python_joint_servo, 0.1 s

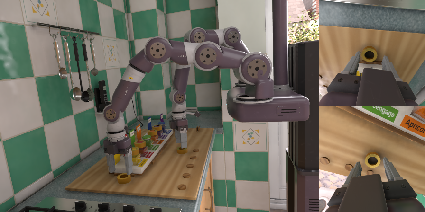R joints -31 35 40 89 0 15 0, 372 2 60, 1 0 -100, 52 -85 0, 66. L joints 13 70 -5 79 0 35 71, 545 302 61, 1 0 -100, 99 -11 1, 66. Torso joints 883. Base. Camera 122 1064 443, 30 -94 -18, -95 -29 -10
right.servo_j([-0.550, 0.612, 0.693, 1.558, -0.001, 0.268, 0.004])
right.gripper.move(0.066)
left.servo_j([0.227, 1.220, -0.080, 1.380, -0.003, 0.611, 1.238])
left.gripper.move(0.066)
torso.move(0.883)
base.move(0.000, 0.000, 0.000)

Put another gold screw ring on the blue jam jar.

right.servo_j([-0.544, 0.627, 0.698, 1.550, 0.003, 0.256, -0.005])
